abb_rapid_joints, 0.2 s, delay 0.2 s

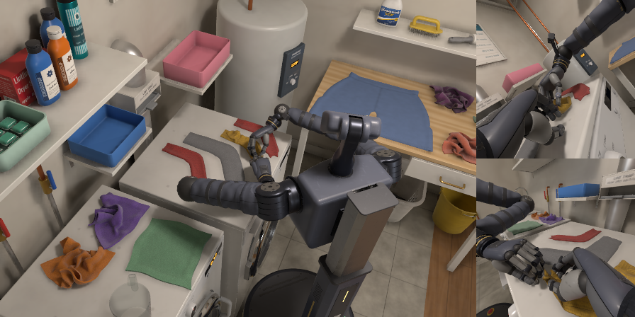R joints 65 17 -68 66 120 -74 -28, 492 52 896, -62 26 -74, 24 96 14, 5, tips 16 39 123, 21 59 125, 4 60 125, -13 55 122, -27 57 109. L joints 65 40 -113 138 -29 -90 99, 435 64 878, 62 -15 -77, -75 19 -64, 14, tips 15 -32 125, 21 -61 125, 4 -62 125, -12 -62 122, -28 -64 110. Torso joints 641. Base. Camera -680 726 2224, 63 -31 -71, -39 -92 6
T_ROB_R: MoveAbsJ [64.8,16.9,-67.7,66.1,120.0,-74.4,-27.8], vmax, fine, tool0;
T_ROB_R: g_MoveTo 5.4;
T_ROB_R: Set_thumb [15.9,38.9,123.2];
T_ROB_R: Set_index [21.4,58.8,124.9];
T_ROB_R: Set_middle [4.0,59.7,125.0];
T_ROB_R: Set_ring [-12.7,54.9,121.9];
T_ROB_R: Set_little [-27.5,57.0,109.4];
T_ROB_L: MoveAbsJ [65.2,40.2,-112.6,138.3,-28.6,-89.8,99.0], vmax, fine, tool0;
T_ROB_L: g_MoveTo 14.3;
T_ROB_L: Set_thumb [15.3,-32.1,124.5];
T_ROB_L: Set_index [20.8,-61.0,125.4];
T_ROB_L: Set_middle [4.2,-61.8,125.4];
T_ROB_L: Set_ring [-12.4,-62.4,121.8];
T_ROB_L: Set_little [-28.0,-63.7,109.6];
Set_torso [640.7];
Set_base [0.0,0.0,0.0];

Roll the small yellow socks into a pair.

T_ROB_R: MoveAbsJ [64.8,13.7,-66.6,57.9,123.4,-79.8,-29.3], vmax, fine, tool0;
T_ROB_R: g_MoveTo 0.0;
T_ROB_R: Set_thumb [15.9,41.3,122.4];
T_ROB_R: Set_index [21.3,57.1,124.5];
T_ROB_R: Set_middle [4.2,58.4,123.9];
T_ROB_R: Set_ring [-12.7,55.6,121.9];
T_ROB_R: Set_little [-27.0,57.8,109.4];
T_ROB_L: MoveAbsJ [64.9,40.1,-112.4,136.5,-30.1,-88.4,100.0], vmax, fine, tool0;
T_ROB_L: g_MoveTo 14.6;
T_ROB_L: Set_thumb [15.2,-32.2,124.5];
T_ROB_L: Set_index [20.9,-60.9,125.5];
T_ROB_L: Set_middle [4.1,-61.8,125.4];
T_ROB_L: Set_ring [-12.4,-62.3,121.8];
T_ROB_L: Set_little [-28.0,-63.7,109.7];
